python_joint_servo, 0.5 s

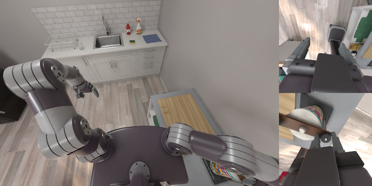R joints 118 61 17 58 0 44 -69, -182 -646 244, 0 -1 -100, -75 -66 0, 39. L joints 23 4 36 94 0 46 -23, 388 329 433, 0 0 -100, 0 -100 0, 94. Torso joints 960. Base. Camera 10 -6 1004, 55 -3 -83, -6 -100 0
right.servo_j([2.059, 1.067, 0.298, 1.009, 0.005, 0.761, -1.208])
right.gripper.move(0.039)
left.servo_j([0.407, 0.072, 0.632, 1.644, -0.001, 0.795, -0.406])
left.gripper.move(0.094)
torso.move(0.960)
base.move(0.000, 0.000, 0.000)

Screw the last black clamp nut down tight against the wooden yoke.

right.servo_j([2.058, 1.067, 0.299, 1.003, 0.001, 0.766, -2.233])
